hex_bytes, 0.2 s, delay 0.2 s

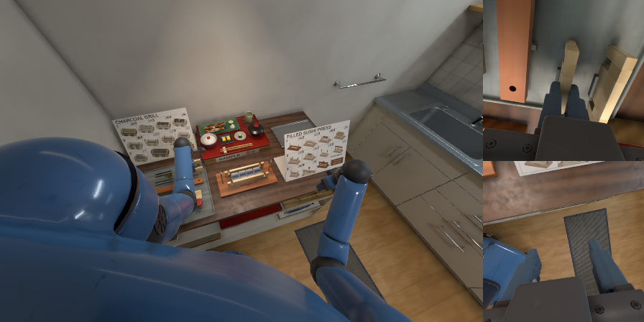R 376 633 328, 10 95 28, 95 -18 26, 64. L -293 819 533, 0 100 0, -31 0 95, 11. Base. Head 24 54. Camera 1703, 0 81 59, 100 0 0

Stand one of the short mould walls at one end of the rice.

80080080080080080050D7FA80266C800800800FFF800800800800800
